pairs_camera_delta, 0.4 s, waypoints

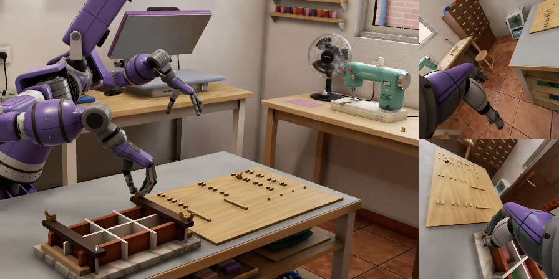R -187 130 1578, -5 96 27, 100 3 6, 8, tips 14 35 125, 21 56 125, 4 60 126, -13 57 123. L -103 -107 2344, -5 96 27, -100 -4 -2, 96, tips 15 12 123, 21 -106 124, 4 -106 125, -13 -107 122. Base. Camera 654, 4 -96 -27

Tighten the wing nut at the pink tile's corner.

R: position x=+5 y=+0 z=-1 rotation rx=-0.9 ry=+20.4 rz=+5.7 grip=-8 thumb thumb_x=+2 thumb_y=+9 thumb_z=-2 index index_x=+0 index_y=-4 index_z=-1 middle middle_x=+0 middle_y=+0 middle_z=-1 ring ring_x=+1 ring_y=-3 ring_z=-2 | L: position x=+0 y=+0 z=+0 | base forward=+0 left=+0 turn_left=+0.0
